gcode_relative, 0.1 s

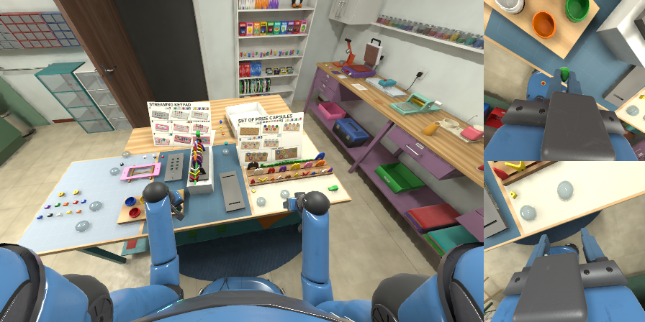R 431 -228 966, 41 0 -91, 1 -100 0, 63. L 433 295 936, 21 4 -98, 59 -80 9, 16. Base. Head 0 49. Camera 108 0 1630, 66 0 -75, 0 -100 0

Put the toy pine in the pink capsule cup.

T2 G91 G1 X6.2 Y20.4 Z-0.8 A0.6 B0.5 C-0.4 S15.3
